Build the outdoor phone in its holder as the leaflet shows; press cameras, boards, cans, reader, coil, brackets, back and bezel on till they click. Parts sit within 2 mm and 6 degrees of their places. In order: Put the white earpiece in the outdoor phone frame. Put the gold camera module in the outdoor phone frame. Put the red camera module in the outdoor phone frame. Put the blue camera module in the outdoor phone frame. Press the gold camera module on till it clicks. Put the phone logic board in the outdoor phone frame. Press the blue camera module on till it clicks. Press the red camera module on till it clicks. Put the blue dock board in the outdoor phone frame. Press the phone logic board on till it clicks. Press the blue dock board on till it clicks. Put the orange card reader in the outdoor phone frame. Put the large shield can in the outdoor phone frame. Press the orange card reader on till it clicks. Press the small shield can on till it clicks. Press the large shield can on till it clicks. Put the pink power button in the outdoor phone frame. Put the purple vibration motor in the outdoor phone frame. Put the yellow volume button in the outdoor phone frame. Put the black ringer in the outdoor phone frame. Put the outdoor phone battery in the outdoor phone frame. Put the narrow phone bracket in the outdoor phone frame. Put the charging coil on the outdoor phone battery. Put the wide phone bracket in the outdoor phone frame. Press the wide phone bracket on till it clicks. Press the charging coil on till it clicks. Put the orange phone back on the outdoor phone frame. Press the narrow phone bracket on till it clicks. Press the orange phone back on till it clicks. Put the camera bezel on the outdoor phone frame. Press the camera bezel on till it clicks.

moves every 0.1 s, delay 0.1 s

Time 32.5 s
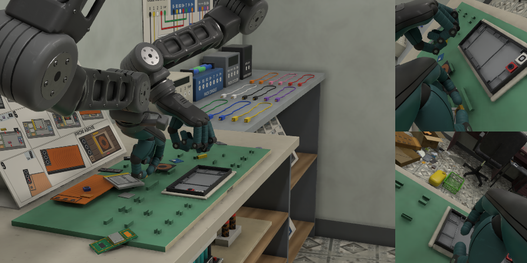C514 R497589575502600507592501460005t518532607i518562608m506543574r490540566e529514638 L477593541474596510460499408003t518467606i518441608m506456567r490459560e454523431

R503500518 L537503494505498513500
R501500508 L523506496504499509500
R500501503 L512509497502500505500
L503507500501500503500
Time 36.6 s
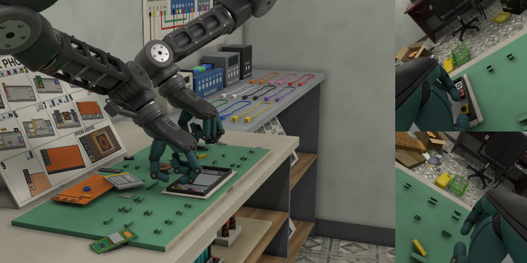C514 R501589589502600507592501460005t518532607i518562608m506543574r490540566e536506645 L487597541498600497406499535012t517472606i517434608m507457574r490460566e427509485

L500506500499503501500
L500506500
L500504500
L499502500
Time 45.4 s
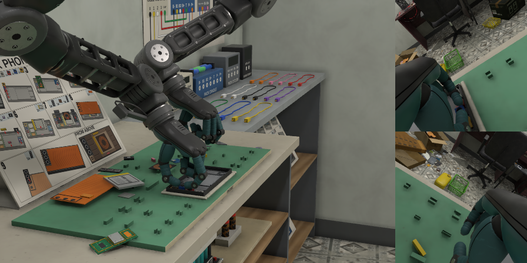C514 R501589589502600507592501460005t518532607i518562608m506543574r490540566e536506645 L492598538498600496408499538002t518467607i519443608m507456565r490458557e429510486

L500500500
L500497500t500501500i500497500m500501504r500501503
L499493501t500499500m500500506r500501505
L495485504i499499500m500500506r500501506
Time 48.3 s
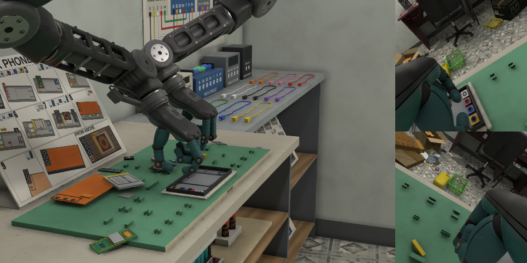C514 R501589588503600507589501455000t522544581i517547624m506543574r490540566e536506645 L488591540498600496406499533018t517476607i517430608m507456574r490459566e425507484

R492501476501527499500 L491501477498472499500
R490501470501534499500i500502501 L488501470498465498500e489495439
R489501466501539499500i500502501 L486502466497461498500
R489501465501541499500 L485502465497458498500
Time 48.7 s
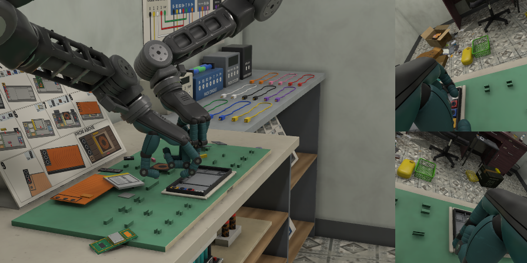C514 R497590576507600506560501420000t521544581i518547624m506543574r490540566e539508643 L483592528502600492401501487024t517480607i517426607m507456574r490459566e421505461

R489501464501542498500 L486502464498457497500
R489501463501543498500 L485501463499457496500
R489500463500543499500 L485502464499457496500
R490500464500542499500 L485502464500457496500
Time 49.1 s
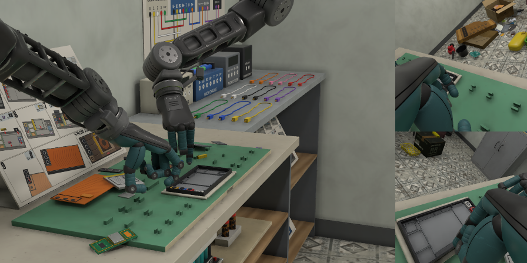C514 R493590561512599502504502400000t521544581i518548625m506543574r490540566e546512639 L477592513512599494427505431024t517480607i517426607m507456574r490459566e428500429

R490501465500542499500e528513478 L485502464500457497500
R491501469499537499500 L486502466500462497500
R494500476499527500500 L490501474501470498500
R495500485500520500500 L492501481501476499500
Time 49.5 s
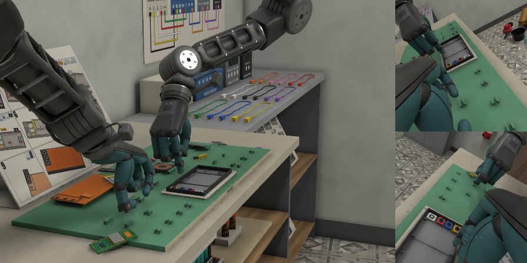C514 R489591547513599495454501411000t521544581i518548625m506543574r490540566e556517630 L472593500517598503473508404024t517480607i517426607m507456574r490459566e441492407

R496500487500517500500 L493501483501478499500
R498501488500513500500 L494502483501481498500
R498502492500508500500 L495501485501484499500
R498503497500505500500 L494501489501486500500
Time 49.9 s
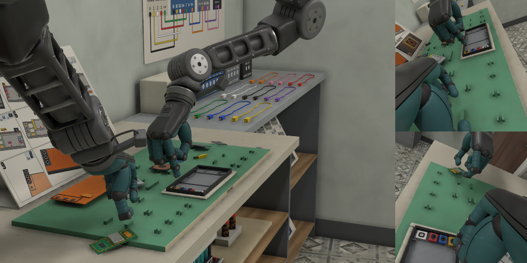C514 R488591543512599492438501421000t521544581i518548625m506543574r490540566e561519623 L470593493518598510501510400024t517480607i517426607m507456574r490459566e452488399

R499503498500504500500 L496501489501487499500
R500503497500503500500 L496501489501487499500
R499503497500503501500 L495501489501487499500
R499503497500503500500 L496501489501487499500
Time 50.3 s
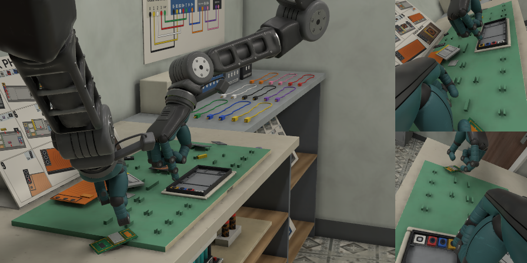C514 R487592542511599491434501425000t521544581i518548625m506543574r490540566e563520621 L468594489517598514520511403024t517480607i517426607m507456574r490459566e463487393

R500504498500502500500 L496501488501486500500
R500503499 L495501487500485500500
R501503500 L495501486500484500500
R500503500 L494501486501484500500
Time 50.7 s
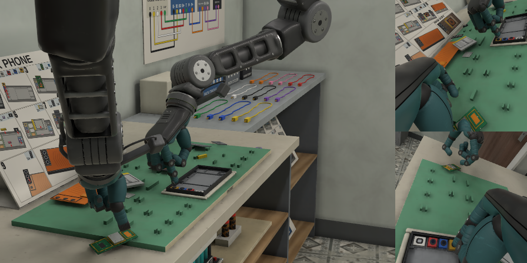C514 R488594541511599491433501426000t521544581i518548625m506543574r490540566e563521620 L466594484514597519540512409024t517480607i517426607m507456574r490459566e479486390

R500505500 L495504486501485500500
R500506500 L496507489501487500500
R500508501 L498507493500492500500
R501509502 L499505497500496500500
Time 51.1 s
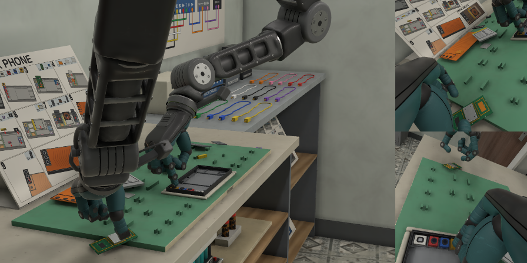C514 R487595541511599490433500426000t521544581i518546624m506543574r490540566e563521619 L464596479511597522556512418024t517480607i517426607m507456574r490459566e492487390

R502510502i499502501 L499503499
Ri499504501
hold
Ri499506502
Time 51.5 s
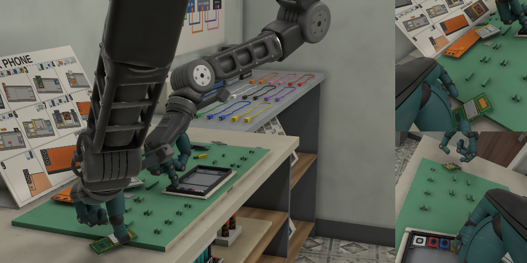C514 R487596540511599490433500426000t521543581i518544623m506543574r490540566e563521619 L464597478511597522556512418024t517480607i517426607m507456574r490459566e493487390

Rt500501500i498508503
R503504504 L501503504498500503500
R503498504i499506502 L502506508495499506500
R502495504i499506502 L504508510495499507500
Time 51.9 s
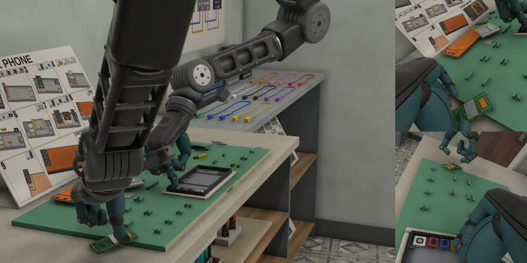C514 R487595541511599490433500426000t521544580i517546624m506543574r490540566e563521620 L464598479508598520556512418024t517480607i517426607m507456574r490459566e495488391

R500494501i499503501 L502508507496499506500
R504495496i500499500 L500508503
R513496493i500498499 L500508502
R513500494i500497499 L501507501
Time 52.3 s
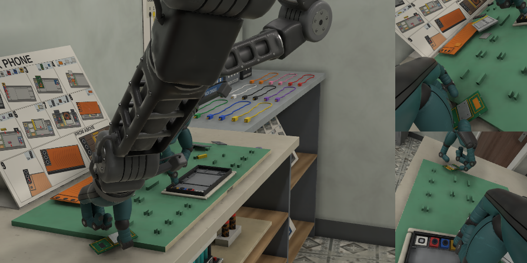C514 R490593540511599491433501426000t521544580i517549625m506543574r490540566e565520620 L465602482502599516556512418024t517480607i517426607m507456574r490459566e506494396

R507504497i500499500 L500505501t500498500i500502500
R501506499i500499500 L499503500t500495500i500505500
R500507500 L499502500
R500508501 Li501505500
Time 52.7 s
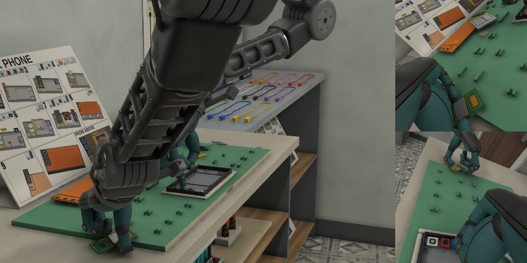C514 R492595539511599491433501426000t521544580i517547624m506543574r490540566e566520619 L465603482502599516556512418018t517476607i517430607m507456574r490459566e505495396

R501509501i500501500 Lt500502500i501505501
R502510502 Li500500501
Ri500503501 Lt500499499i500501499m500500499r500500499
Ri499503501 L502501499t500497499i500502499m500500497r500500497
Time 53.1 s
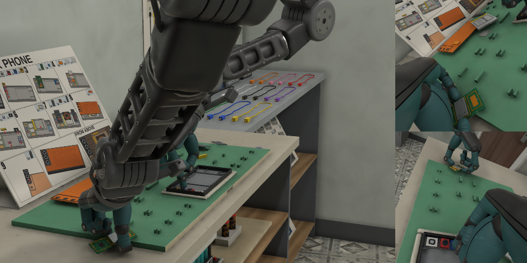C514 R491596539511599490433500426000t521543580i518543623m506543574r490540566e565520619 L464603482502599516556512418018t517477606i517431608m507456574r490459566e505495396

Ri499504501 Lt500496499i500504499
L501498500m500500497r500500497
Ri499505502 L501496500i501505499m500500497r500500497
Ri499506502 L500492499t501496499m500500497
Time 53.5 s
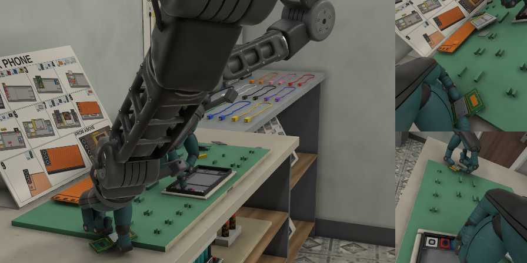C514 R491596539511599490433500426000t521543581i518543623m506543574r490540566e565520619 L465602482502599516556512418017t517476606i517432608m507456570r490459562e505495396

L500487498m500500497r500500497
Ri499507502 L500487499m500500497
Ri498510503 L501490499
Ri498511503 L500495500t499497499m500499497r500499499
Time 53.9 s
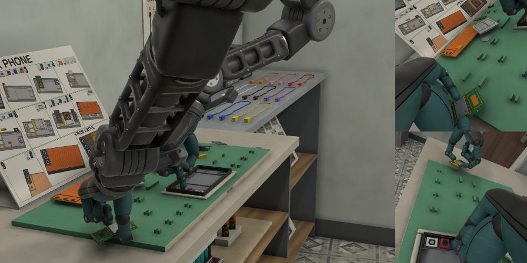C514 R491596539511599490433500426000t521543580i518544623m506543574r490540566e565520619 L465598481502599516556512418017t518475607i517432608m507456566r490459559e506492394

Ri498512503
Ri498509503
Lr499499499
Ri498510503
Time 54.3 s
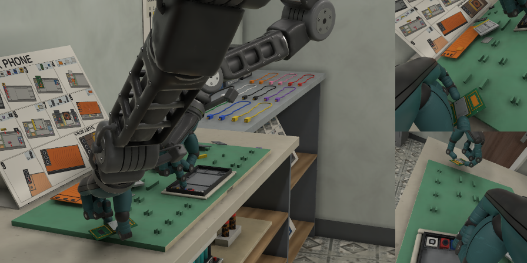C514 R491595539511599490433500426000t521544580i518545623m506543574r490540566e565520619 L465597481502599516556512418017t517475607i517432608m507455564r490458558e506491394

R503504503i498512503
R503498503
R501495502i498511503
R499494499i498509502
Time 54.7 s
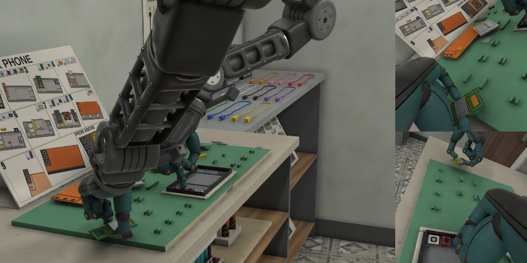C514 R492594540511599491433501426000t521544580i516552626m506543574r490540566e566520620 L465597481502599516556512418017t517475607i517432608m507455564r489458557e506491394

R504495497i500498500
R512497495i501494498
R512500495i501494498
R506504497
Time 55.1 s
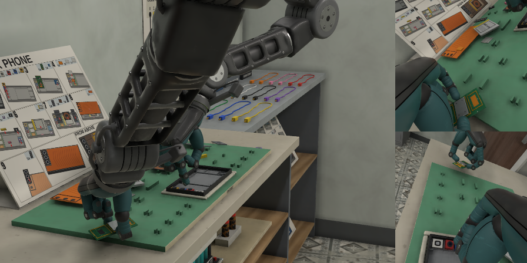C514 R495593538511599491433501426000t521544580i517549625m506543574r490540566e568519619 L465597481502599516556512418017t517475607i517432608m507455564r489458557e506491394

R501507499i500499500
R500508500
R500508501i500498500 L500500500
R501510502i500501500
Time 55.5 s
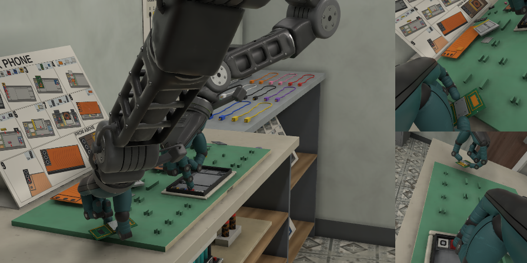C514 R495595538511599490433500426000t521544580i517546624m506543574r490540566e568519619 L465597481502599516556512418017t517475607i517432608m507455564r489458557e506491394

R502510502i500502501
Ri500502501
hold
Ri499505502
hold
R504504503i499506502 L502497502500501501500
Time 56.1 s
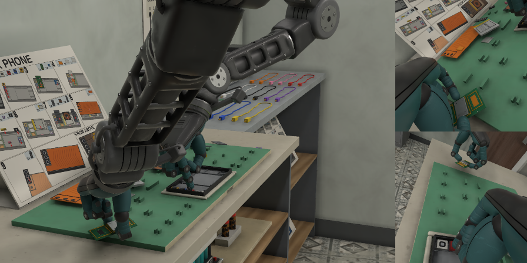C514 R495595537510599490433500426000t521544580i518544623m506543574r490540566e568519618 L464597481502599516556512418017t517475607i517432608m507455564r489458557e506491394

R504498504 L504494506499503501500
R503495503i499505502 L508495514499506500500e490503498
R500494501i499503501 L510497522498509500500e482509500
R499493504i500499500 L514499530498513501500
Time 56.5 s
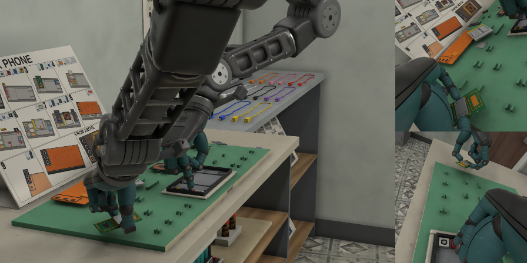C514 R496594538511599491433501426000t521544580i517550625m506543574r490540566e569519619 L467596486502599514550511414017t517475607i517432608m507455564r489458557e503493394

R500491509i500498499 L518499537498516501500
R502492521 L522500543497519501500
R501493532 L524500547496521501500
R501494543 L525500550497523501500
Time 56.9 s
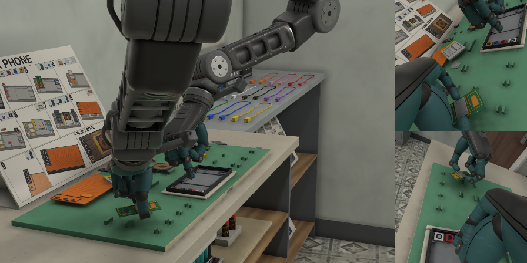C514 R496590546511599491433501426000t521544580i517548624m506543574r490540566e569513626 L476596503503600508526507404017t517475607i517432608m507455564r489458557e492504399

R502493548 L526500551497523502500
R503493549 L526500550497523502500
R503493549 L527499550498522502500
R502494547 L524499547498521502500
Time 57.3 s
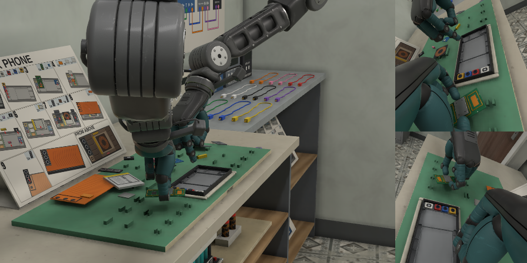C514 R497587566511599491433501426000t521544580i517548624m506543574r490540566e566498642 L486595524501600503493504400017t517475607i517432608m507455564r489458557e483519413

R501494542 L522500543498520502500
R501496532 L519500536499517502500
R500497521 L515501529499513501500
R501499510 L511503520499509501500
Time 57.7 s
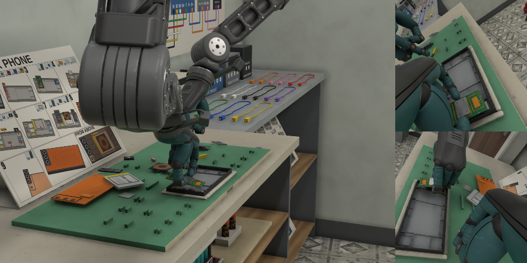C514 R497585580511599491433501426000t521544580i517548624m506543574r490540566e563486650 L494596540498600501469500405017t517475607i517432608m507455564r489458557e479529429

R501500504 L506506513500506501500
L503507506
L501505502
L501502500500500499500
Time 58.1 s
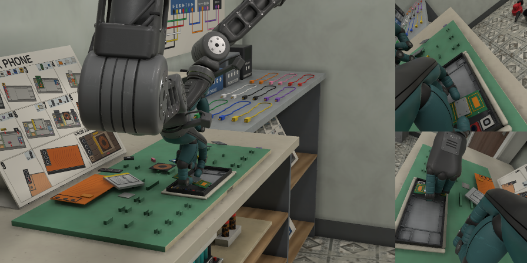C514 R497585581511599491433501426000t521544580i517548624m506543574r490540566e563485650 L496598544497600501464500407017t517475607i517432608m507455564r489458557e478531434

hold
hold
hold
Rt499500504i499505502
Rt499496522i498521504
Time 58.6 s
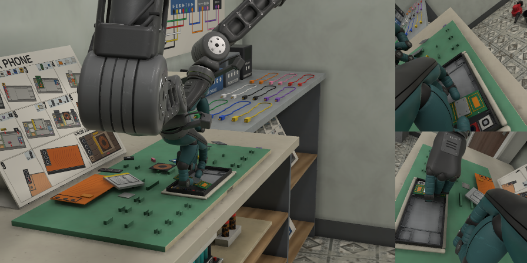C514 R497585581511599491433501426000t521544581i517549625m506543574r490540566e563485650 L496598544498600501464500407017t517475607i517432608m507455564r489458557e478531434

Rt496476540i497540503
Rt495452537i499548498
Rt495449520i500537495
Rt498470504
